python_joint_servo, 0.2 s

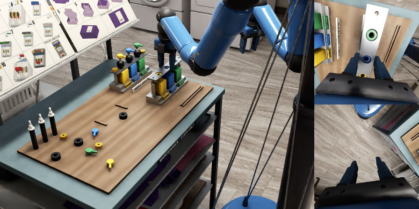R joints 28 -18 139 0 -112 0, 301 -337 165, 14 -8 -99, 48 88 -1, 53. L joints -29 26 83 0 -109 124, 527 -26 144, 1 0 -100, -100 -10 -1, 44. Torso joints 804. Base. Camera -419 1220 941, 53 -66 -54, -79 -61 -3
right.servo_j([0.497, -0.306, 2.429, -0.006, -1.963, 0.002])
right.gripper.move(0.053)
left.servo_j([-0.498, 0.460, 1.443, -0.003, -1.898, 2.165])
left.gripper.move(0.044)
torso.move(0.804)
base.move(0.000, 0.000, 0.000)

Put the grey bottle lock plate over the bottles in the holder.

left.servo_j([-0.498, 0.458, 1.429, -0.003, -1.882, 2.164])
left.gripper.move(0.034)
